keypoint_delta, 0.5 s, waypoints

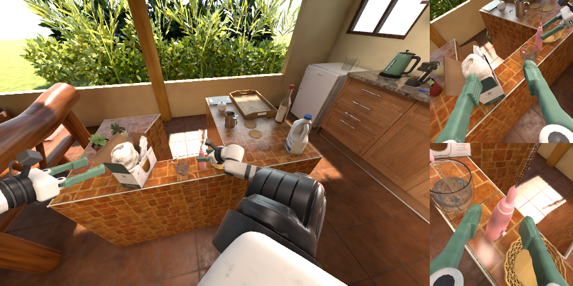R -55 539 507, -65 57 50, 62 1 79, 56. L -374 339 272, 36 42 83, 92 0 -39, 62. Camera 660, 0 67 74, 100 0 0

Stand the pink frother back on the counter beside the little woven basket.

R546454465499499500499499500 L501500500500499499500499499
